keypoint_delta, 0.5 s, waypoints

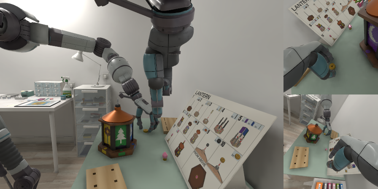R 38 87 329, 1 100 0, 19 0 98, 3, tips 22 41 153, 24 75 155, 9 54 93. L 30 341 822, 0 100 0, -90 0 44, 40, tips 21 -28 153, 34 -88 154, 9 -88 154. Base. Camera 371, 0 18 98, 100 -2 0

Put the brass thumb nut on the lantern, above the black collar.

R500500500499500495501500504t500499500i500501500m500500500 L499511500506500498498500502t500498500i500500500m500502500 B500500500
